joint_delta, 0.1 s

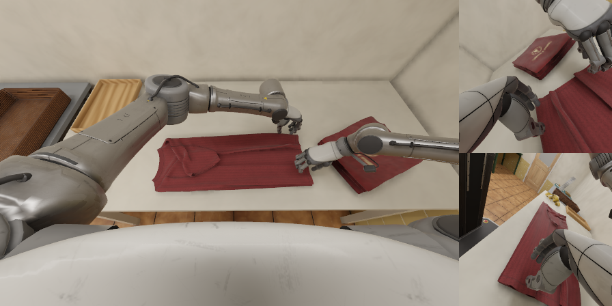R joints 35 87 -70 130 97 -34 -53, 392 -317 71, 0 0 -100, 2 100 0, 36, tips 14 25 134, 25 77 135, 7 77 136, -11 76 131. L joints 75 5 -85 73 77 -39 -2, 575 -257 79, -1 0 -100, -9 100 0, 35, tips 14 -25 134, 25 -76 135, 6 -76 135, -11 -77 131. Torso joints 797. Base. Head 0 60. Camera 122 -3 678, 49 0 -87, 0 -100 0

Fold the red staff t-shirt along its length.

R495481498481515490458501t500499500i500500500 L494431508396547506411500t500500500r500500500 B500500500 E500500
